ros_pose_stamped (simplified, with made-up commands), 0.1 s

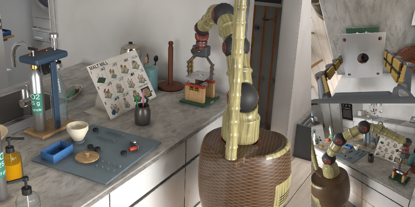R 546 -506 148, -1 0 -100, 100 3 -1, 119. Base. Camera -794 1714 990, 56 -75 -36, -80 -60 0
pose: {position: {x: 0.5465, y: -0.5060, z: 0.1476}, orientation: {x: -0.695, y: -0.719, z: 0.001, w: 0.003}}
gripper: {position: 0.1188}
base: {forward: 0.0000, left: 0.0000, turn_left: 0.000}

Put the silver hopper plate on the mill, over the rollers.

pose: {position: {x: 0.5470, y: -0.5062, z: 0.1407}, orientation: {x: -0.695, y: -0.719, z: 0.000, w: 0.002}}
gripper: {position: 0.1092}
